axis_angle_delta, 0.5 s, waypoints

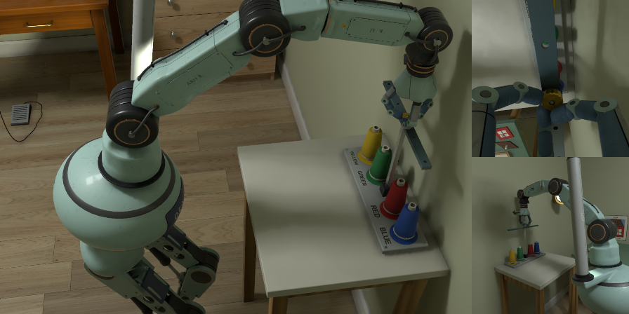R 589 151 277, 0 0 -100, 95 -32 0, 13, tips 0 -17 131, -5 13 121, -14 -1 131. Base. Camera 406 -953 1198, -14 69 -71, 98 21 0

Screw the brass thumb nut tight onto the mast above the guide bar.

position: 0.2 0.4 0.0; rotation: 0.00 -0.01 1.00 9.0; gripper: 2.1; thumb: 0.0 -0.6 0.0; index: 0.5 0.3 0.0; middle: -0.5 0.4 0.0
base: 0.0 0.0 0.0
